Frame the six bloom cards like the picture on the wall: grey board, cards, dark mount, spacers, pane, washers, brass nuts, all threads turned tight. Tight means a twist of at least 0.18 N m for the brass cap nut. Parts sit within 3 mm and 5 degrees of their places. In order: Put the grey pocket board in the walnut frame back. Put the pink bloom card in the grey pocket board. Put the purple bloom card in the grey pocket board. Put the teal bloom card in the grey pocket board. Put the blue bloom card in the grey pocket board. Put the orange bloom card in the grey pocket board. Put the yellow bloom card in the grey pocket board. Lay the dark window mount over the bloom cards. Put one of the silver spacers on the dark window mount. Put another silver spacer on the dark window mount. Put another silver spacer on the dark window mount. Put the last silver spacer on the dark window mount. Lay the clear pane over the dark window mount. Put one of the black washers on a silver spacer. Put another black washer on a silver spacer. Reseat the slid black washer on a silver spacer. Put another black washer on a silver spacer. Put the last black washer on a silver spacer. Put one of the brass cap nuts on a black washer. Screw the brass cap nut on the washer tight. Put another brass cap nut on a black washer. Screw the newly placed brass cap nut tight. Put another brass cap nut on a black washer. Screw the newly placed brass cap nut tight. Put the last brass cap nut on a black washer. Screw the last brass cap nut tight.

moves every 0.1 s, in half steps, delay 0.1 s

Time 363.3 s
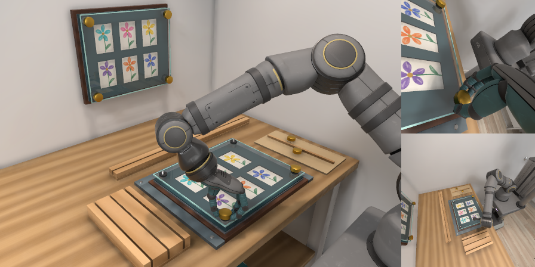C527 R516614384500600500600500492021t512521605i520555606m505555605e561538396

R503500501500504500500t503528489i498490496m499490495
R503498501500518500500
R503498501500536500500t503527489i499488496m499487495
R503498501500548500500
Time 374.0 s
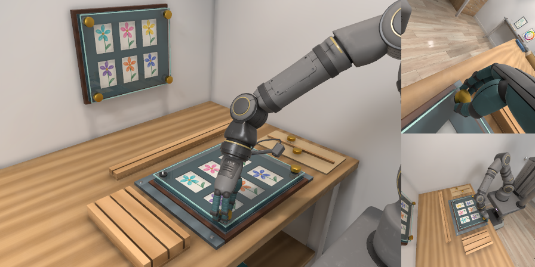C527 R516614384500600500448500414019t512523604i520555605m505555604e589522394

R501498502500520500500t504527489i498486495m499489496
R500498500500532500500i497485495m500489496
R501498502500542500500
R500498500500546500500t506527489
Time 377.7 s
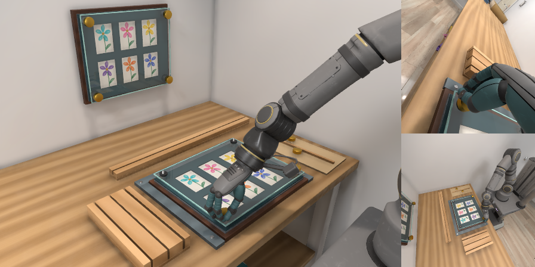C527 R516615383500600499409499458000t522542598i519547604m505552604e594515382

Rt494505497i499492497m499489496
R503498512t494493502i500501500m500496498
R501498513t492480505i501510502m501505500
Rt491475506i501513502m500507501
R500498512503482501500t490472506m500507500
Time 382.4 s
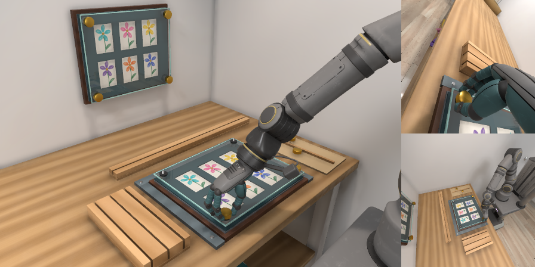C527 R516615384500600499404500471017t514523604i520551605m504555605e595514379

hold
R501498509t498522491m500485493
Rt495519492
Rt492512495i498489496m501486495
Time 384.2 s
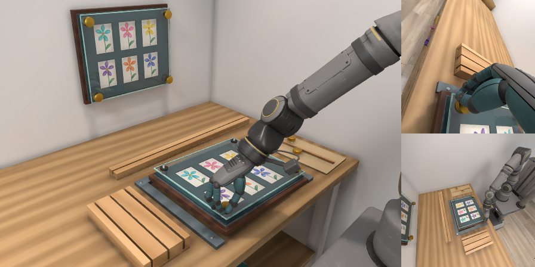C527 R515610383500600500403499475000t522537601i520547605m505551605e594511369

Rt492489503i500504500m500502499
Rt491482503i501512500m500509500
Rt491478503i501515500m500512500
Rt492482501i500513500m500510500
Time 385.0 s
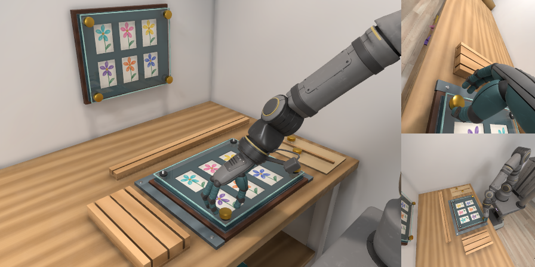C527 R516610384500600500403500475036t513515604i520563605m505564605e594511370

hold
R511490552499510498500t500501500m500499500
R523482601497520495500
R535478641494530494500
R543480650496534493500
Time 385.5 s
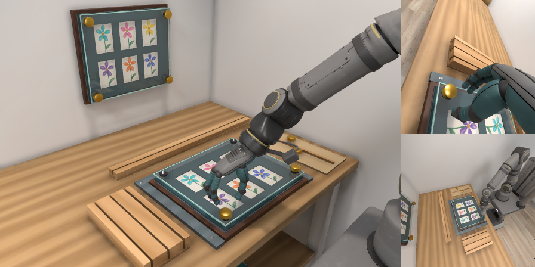C527 R517608393501600499402501481035t513515604i520563605m505563605e595512371

R551484652496538493500
R558488647498540492500
R567494642499544491500
R573500638502546492500
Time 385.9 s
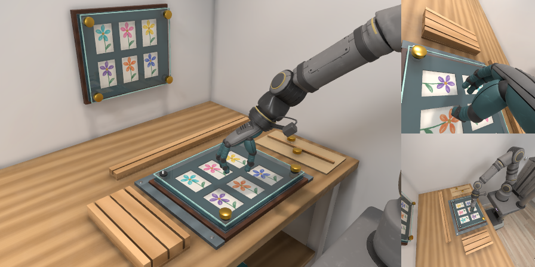C527 R527605420504600495400505505035t513516604i520563605m505563605e598514379

R582504633505548492500
R589508629506550494500
R596512624506552494500
R598516621507554496500
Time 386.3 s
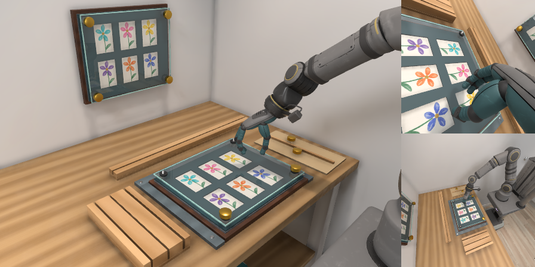C527 R540606441507600496406508532035t513516604i520563605m505563605e600515383

R601518618508554498500
R603518617509554499500
R603520617508552502500
R601518618507552503500
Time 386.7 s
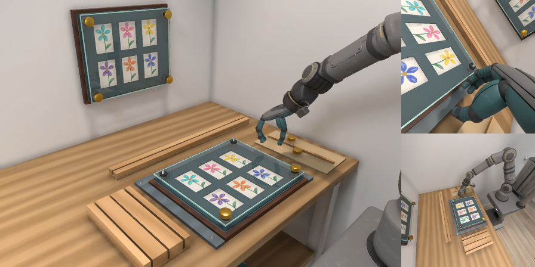C527 R557609460506600497419506559035t513516604i520563605m505563605e603518389

R598516621506552506500
R593516621506550506500
R584520613506544506500
R568526599504536507500
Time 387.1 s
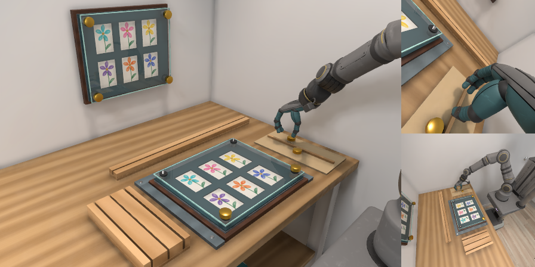C527 R572612480502600499439502579035t513516604i520563605m505563605e606524397

R544532567503524505500
R522532536
R506522513
R500512504502502499500
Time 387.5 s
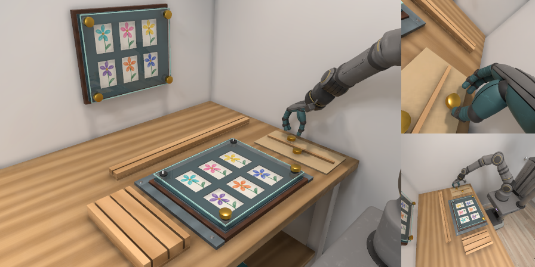C527 R577617488500600500447500585035t513516604i520563605m505563605e607529403

R500504500
hold
hold
hold
R496508498
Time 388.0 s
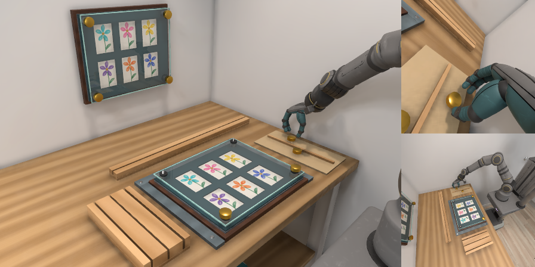C527 R577618488500600500448500585035t513516604i520563605m505563605e607529403

R494516494
R494526494
R498528497
R499522498
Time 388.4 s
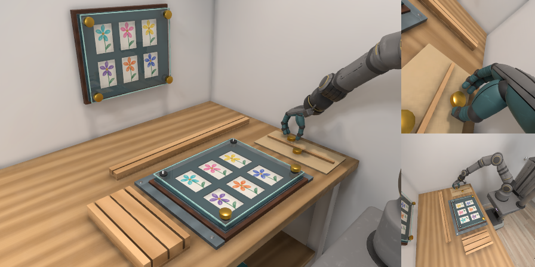C527 R577620488500600500448500585035t513516604i520563605m505563605e607529403

hold
hold
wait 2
Rt500505500i500495500m500495500
hold
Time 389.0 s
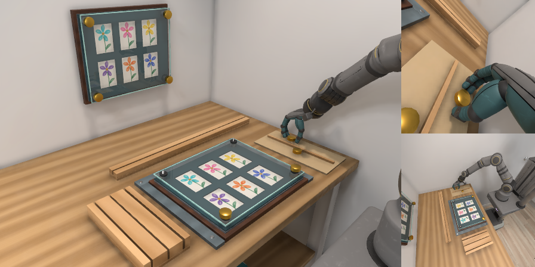C527 R577622487500600500448500585034t513516604i520563605m505563605e608530404

Rt500505500m500495500
Rt500505500i500495500m500495500
Rm500495500
Rt500505500i500496500m500495500
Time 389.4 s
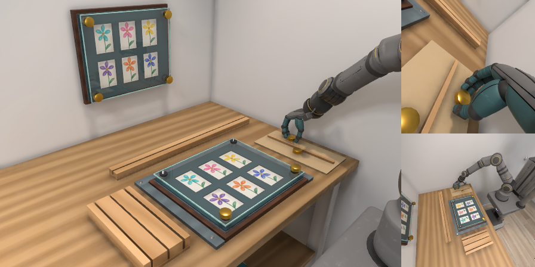C527 R577622487500600500448500585023t513521605i520557605m505556605e608530404

Rt500500499m500501500
R498498501t501507498m500498499
R497476499t501514496i499495498m500494497
R488452496500498500500t502519495i499492498m500491497
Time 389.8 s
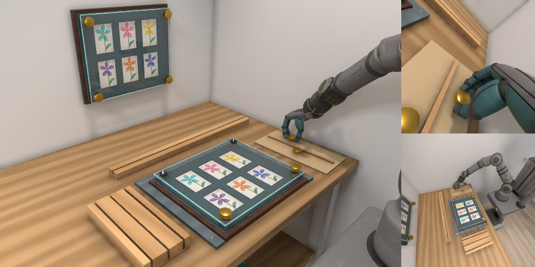C527 R577622487500600500448500585021t513522604i520556605m505555605e607530404

R454438479499494498500t501517495i499492497
R416438463496490498500i499491497
R385442447493488497500
R371446439493486497500m499492497
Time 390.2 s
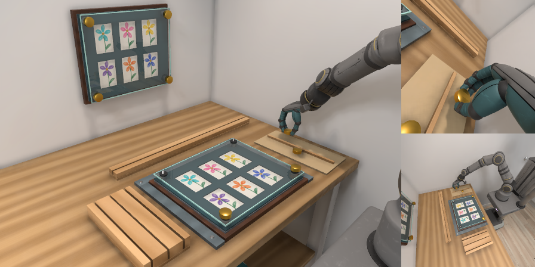C527 R569613484501600499445501583018t513523604i520555605m506554605e601524399

R366448432494484499500
R364450429496484498500
R365450426497484499500
R366452423497484499500
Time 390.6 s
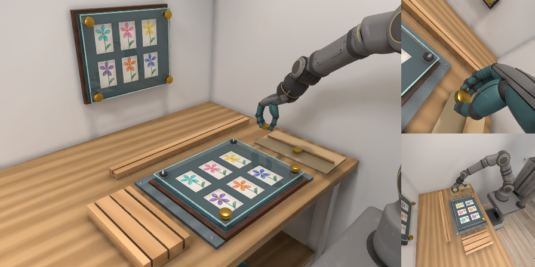C527 R547605473502600496438504578018t513523604i521555605m505554605e592520391

R369452421498484501500
R370454418498484501500
R370456415498484501500
R371456413499484503500
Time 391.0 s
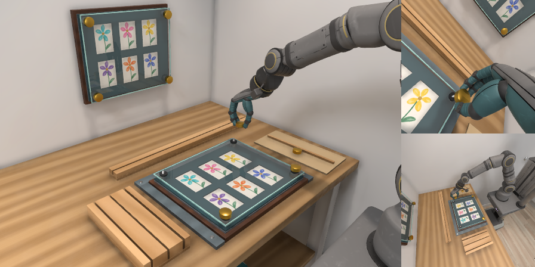C527 R526597459503600496431505572018t513524604i521555605m505554605e585518385

R374456411501484502500
R376456410502484503500
R378454409502484503500
R377456407502486503500
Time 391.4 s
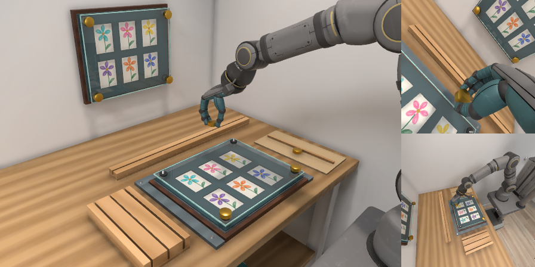C527 R508591447502600496426504567018t513524604i521555605m505554605e581517381

R378454406504486502500
R382456408505488504500
R403462423505490504500
R430472444
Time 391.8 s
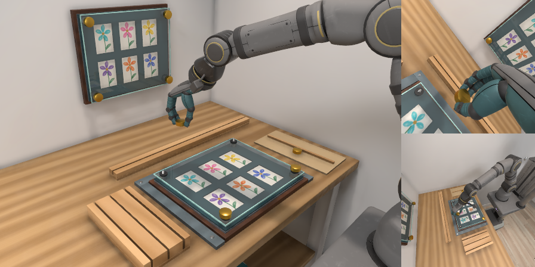C527 R486583430501600499420502560018t513524604i521555605m505554605e573519377

R461482468501496502500
R482492485
hold
hold
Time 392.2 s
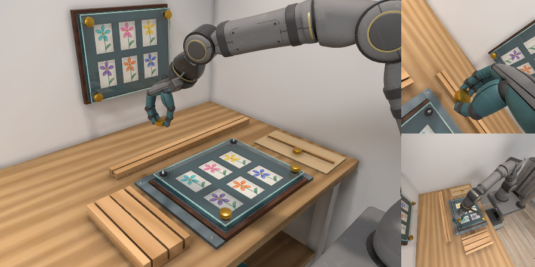C527 R479581424500600500419500558018t513524604i521555605m505554605e571519377

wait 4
R504498502
hold
hold
hold
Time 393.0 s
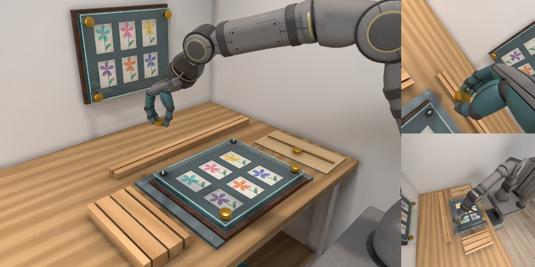C527 R479581424500600500419500558018t513524604i521555605m505554605e571519377

R501500502
R501508502e502508503
R501520502e502522503
R501538502e501538502
R501554502e500550500
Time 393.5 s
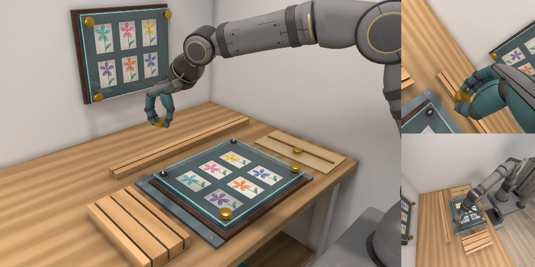C527 R479582424500600500419500558018t513524604i521555605m505554605e571520377

R500566500e498556501
R501564502e498556501
R501558502e500554500
R501552502e500554500
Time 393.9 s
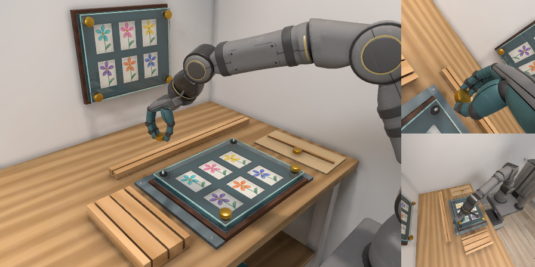C527 R479592424500600500419500558018t513524604i521555605m505554605e571529377

R500552500e500554500
R500552500e500554500
R501552502e500554500
R501552502e502554499
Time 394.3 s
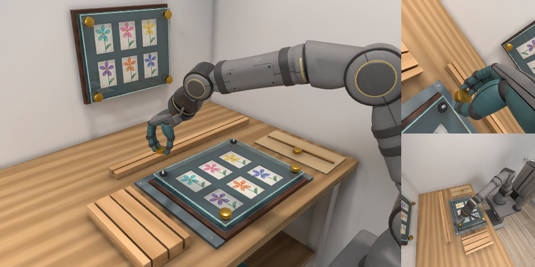C527 R479600424500600500419500558018t513524604i521555605m505554605e571538377

R501544502e502554499
R501530502e503544498
Re503526498
hold
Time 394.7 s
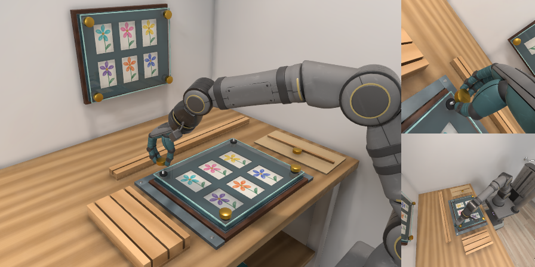C527 R479608424500600500419500558018t513524604i521555605m505554605e571547377

hold
hold
hold
R503504501
R503508501
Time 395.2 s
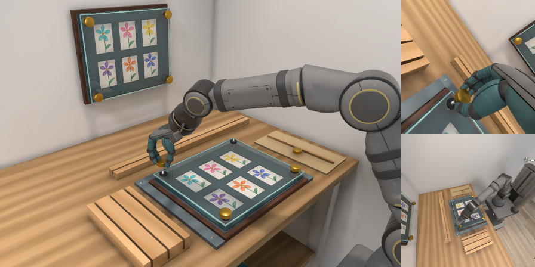C527 R479609424500600500419500558018t513524604i521555605m505554605e571547377

R503510501
R503512501
R503512501
R504512502502498499500
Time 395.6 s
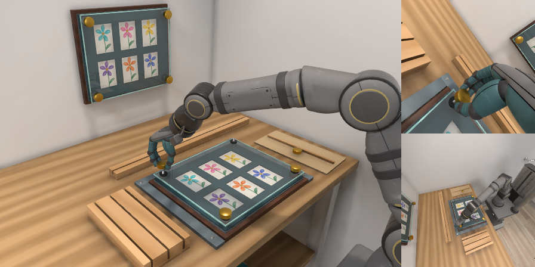C527 R479610424500600500419500558018t513524604i521555605m505554605e571547377

R504512502
R501512502
R501512502
R500512500
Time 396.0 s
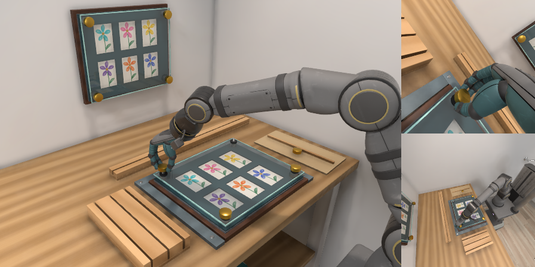C527 R479613424501600501418500557018t513524604i521555605m505554605e571548377

hold
hold
R501502502
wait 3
R503502501498536501500
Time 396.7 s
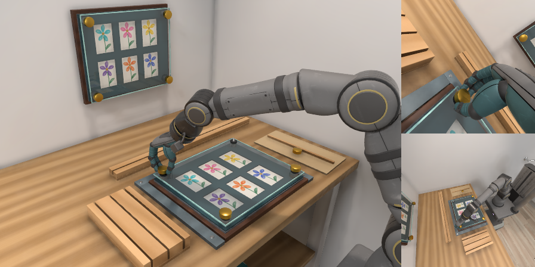C527 R480614424500600501418500557018t513523604i520555605m505554605e571548377

R503502501498574501500
R502500499500606500500
R500500500502624499500
R500500500503632501500
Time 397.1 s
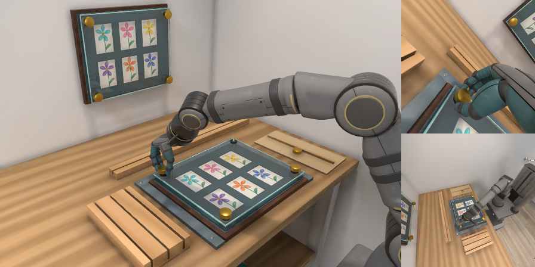C527 R480614424500600499439501579018t512524604i521555605m505554605e567548373

R500500500504636500500
R500500500504632500500
R500500500503624501500
R502500499503594501500
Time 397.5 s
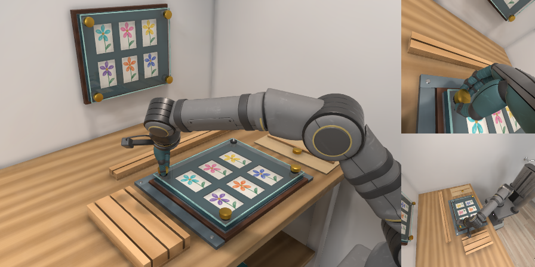C527 R479614424500600500516500599018t511523604i520554604m505553605e549563370

R502500499502556499500
Rt505517495i498492498m500492496
hold
R503500501
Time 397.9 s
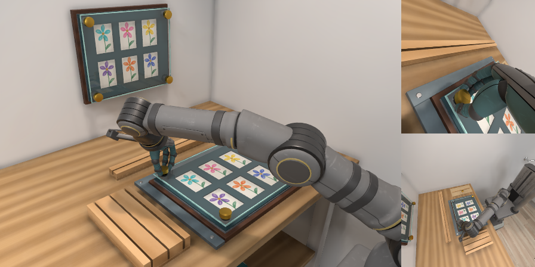C527 R479614424500600501547499588018t512523604i520554605m505553605e543572372

hold
hold
Rt501511497i499494498m500495498
R501500502500494500500t500503500i500499500m500499500
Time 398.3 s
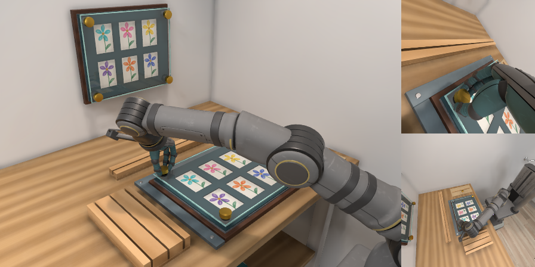C527 R480614424500600500547499588018t513523604i520555605m505553604e543572372

R501500502500462500500t500499500i500501500m500501500
R501500502500426500500t500499500i500502500m500501500
R501500502498396501500t500499500i500502500m500502500
R502500499498378501500t500498500i500503500m500503500
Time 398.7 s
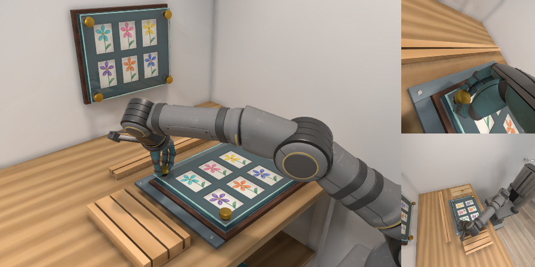C527 R479614424501600501532499595022t513521605i520556605m505554605e547565370

R502500499498370501500i500502500
R502500499500366500500i500501500
R502498499501370502500m500502500
R501498502501378502500
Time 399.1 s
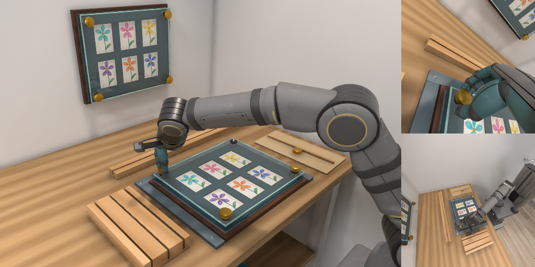C527 R479614424501600499464501593026t513519605i520559605m505557605e562551370

R501496502501386502500
R499496503501390502500
R499496503499386503500e538522592
R499496503499380503500
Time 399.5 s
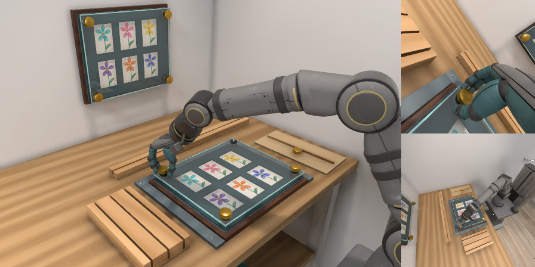C527 R480614423502600500414501551027t513519605i520559605m505559605e571548378

R499494506497374502500
R499494506497370502500
R500496504497370502500i500501500
R500496504497372502500
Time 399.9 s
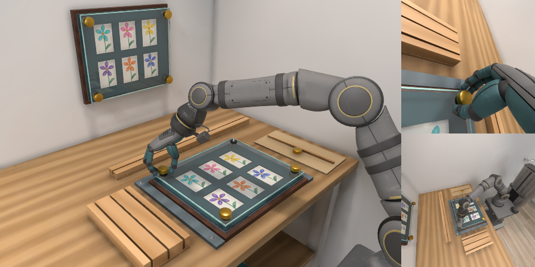C527 R479614423502600501401502485027t513519605i520559605m505559605e573556394

R502500503497400502500
R504504502498438501500
R506504501
Rm500501500
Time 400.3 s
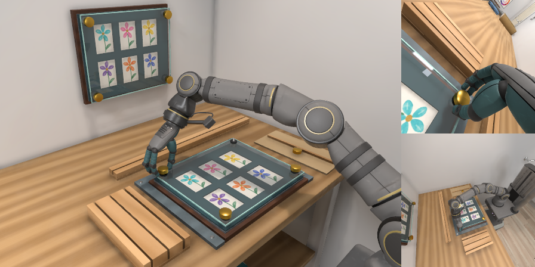C527 R479614424500600501426500432028t513518605i520560605m505559605e563572403

hold
hold
Rt499504500i500497500m500497500
R500498500500508500500t499505500i500496500m500496500
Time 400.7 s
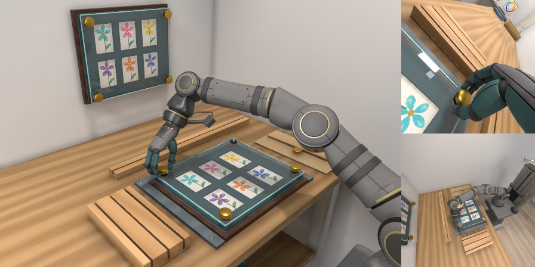C527 R479614424500600501429501429027t513519605i520559605m505559605e562574403

R500498500500540500500t500505500i500496500m500496500
R500498500500576500500t500501500i500501500m500501500
R503498501500606500500t500505499i500499500m500500499
R504500500498622501500t501510497i499497499m500498499
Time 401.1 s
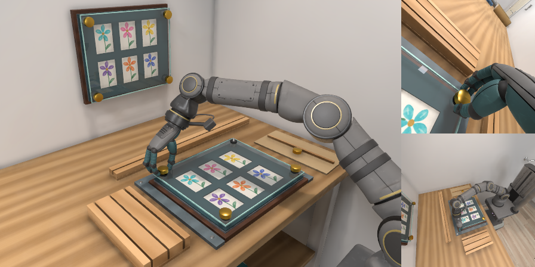C527 R479614424501600501414501449024t512520605i520557605m505557605e566568402

R504502500499628503500t502514496i499495499m500495499
R503500501501628502500m500496499
R502500499501622502500t503513497i500494499m500495499
R502498499501614502500
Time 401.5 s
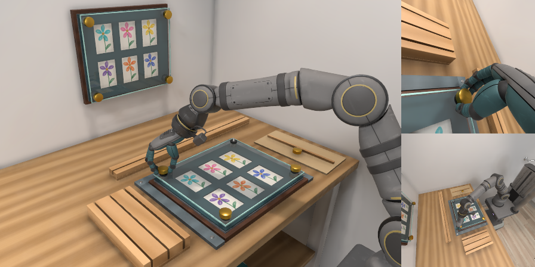C527 R480614424502600500403502525019t510524604i520556605m505555604e573550386

R500498500502610503500t503511497
R500498500502610503500t504511497
R500498500501616502500
R500498500503624501500
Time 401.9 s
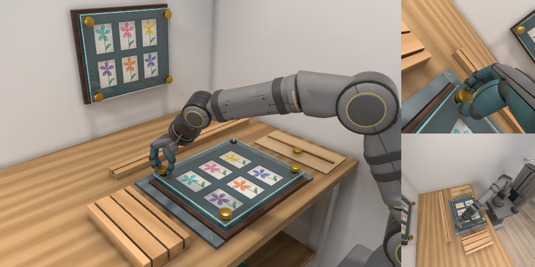C527 R480614424500600499429501571018t511525604i521556605m505556605e569548376

R498498501504630500500
R498498501504632500500
R498498501504632500500
R498498501503628498500
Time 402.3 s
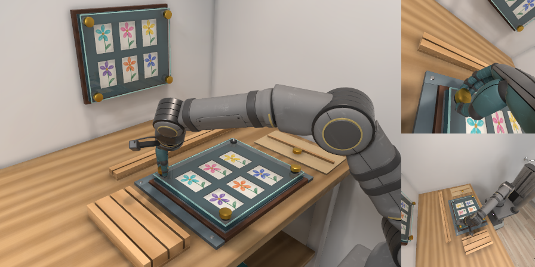C527 R480614424499600499502501600018t511523604i521555605m505554604e554557369

R499498498503596498500
R501498497502556499500
hold
hold
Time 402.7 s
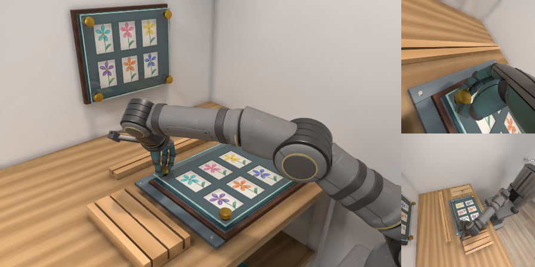C527 R479614424499600500542500591018t511523604i521555605m505554605e545569371

Rt504511498i499496499m500497499
Rt504508498m500498499
R501498502499482498500t502504499i499498499m500499499
R501498502499442498500t499500500i500499500m500499500
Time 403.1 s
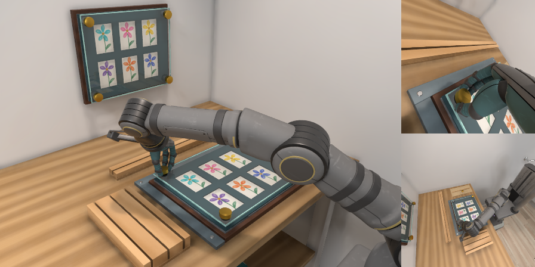C527 R479614424500600500541500591019t511523604i520556605m505555605e545569371

R501498502500404500500t499499500i500501500m500501500
R501498502500380500500t499499500
R502500499500372500500t500499500i500502500m500502500
R502500499500370500500t500498500i500502500m500502500
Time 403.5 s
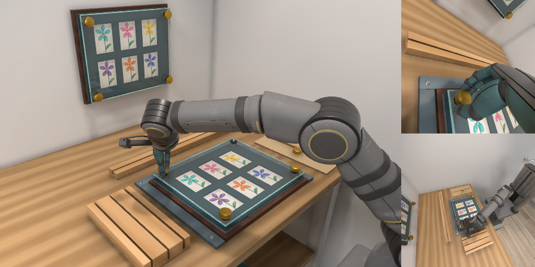C527 R479614424501600500485500599023t511521604i520557605m505556605e557554369

R502498499501372502500i500502500m500502500
R501498502501378502500i500502500
R501496502501384502500m500501500
R499498503501390502500t501500500
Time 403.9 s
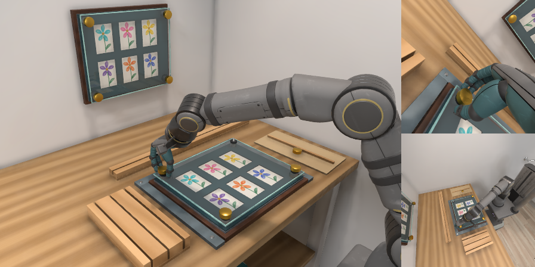C527 R479615424501600500425501566027t511519604i520559605m505559605e569548375

R499498503501390502500
R499498503498386501500e529534600
R499496503498378501500
R500494504497372502500t501500500
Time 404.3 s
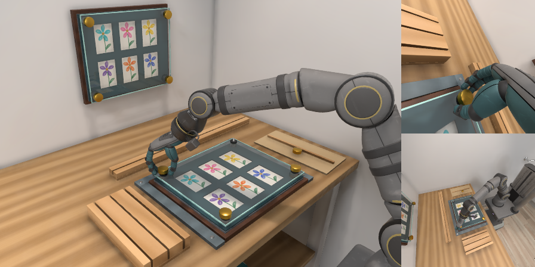C527 R479615423502600501402502517027t512519604i520560605m505559605e572550384

R500494504497370502500m500501500
R500494504497374502500
R500498504497388502500
R502502503498422501500
